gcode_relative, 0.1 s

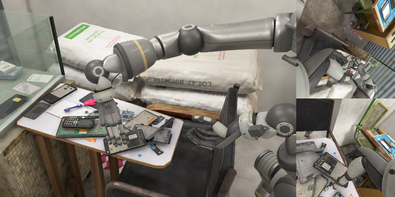R 736 -390 70, -21 -10 -97, 21 97 -14, 81, tips 13 -9 104, 18 87 105, 3 88 105, -10 88 102, -24 87 86. L 625 -168 210, 54 -84 10, -19 -1 98, 34, tips 13 -16 105, 18 -62 105, 4 -63 105, -10 -63 102, -23 -65 92. Camera 958 218 644, -39 -72 -57, -88 47 0

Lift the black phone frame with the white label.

T1 G91 G1 X-3.7 Y1.8 Z-10.5
T2 G91 G1 X0.0 Y0.0 Z0.0 A0.0 B0.0 C0.0 S34.1
